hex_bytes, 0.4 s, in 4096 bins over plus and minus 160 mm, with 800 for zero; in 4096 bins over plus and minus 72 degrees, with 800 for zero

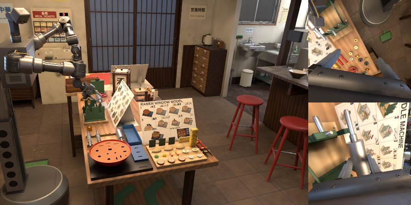R -424 755 1897, 72 66 24, 62 -75 21, 43. L -629 611 2060, 0 100 0, -92 0 39, 110. Base. Camera 941, 2 38 93, 100 -4 0

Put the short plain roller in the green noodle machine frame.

8235B59D87FE8087FDB21800800800800800800000800800800
